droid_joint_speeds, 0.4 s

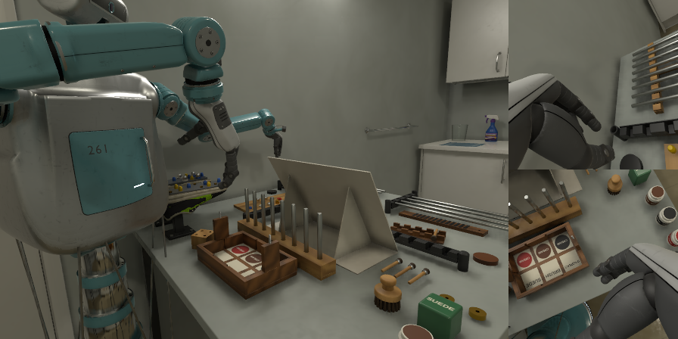R joints 94 21 -79 87 -75 88 -113, 410 -4 333, -72 23 -66, 69 19 -70, 96, tips 15 -12 123, 21 106 124, 4 106 125. L joints -27 64 58 64 27 -72 53, 170 869 219, -2 10 -99, 13 -99 -10, 12, tips 15 -27 125, 15 -65 126, 6 -44 74. Torso joints 375. Base. Camera 774 -446 416, -49 85 -18, 87 49 -4

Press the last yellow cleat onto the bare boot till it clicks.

[0.00, -0.02, 0.00, 0.00, 0.00, 0.00, 0.01, 0.00, 0.000, 0.000, 0.000, 0.000, 0.000, 0.000, 0.000, 0.000, 0.000, 0.01, 0.01, -0.02, -0.04, 0.01, 0.03, -0.01, 0.88, 0.000, 0.000, 0.000, 0.000, 0.000, 0.000, 0.000, 0.000, 0.000, 0.000, -0.008, 0.033, -0.013]
